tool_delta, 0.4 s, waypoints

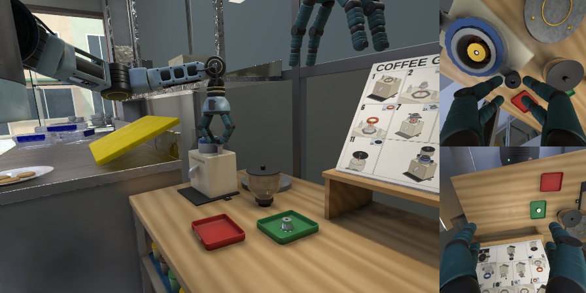R 175 -65 400, 0 100 0, -36 0 93, 112, tips 19 -66 131, 19 66 131, -19 66 131, -19 -66 131. L -15 120 790, -3 100 -8, 95 0 -33, 30, tips 19 23 131, 19 -23 131, -19 -23 131, -19 23 131. Base. Camera 324, -1 18 98, 100 6 0

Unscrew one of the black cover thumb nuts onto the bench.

R500500500500500500500 L508485500509500607501t500499500i500501500m500501500r500501500 B500500500
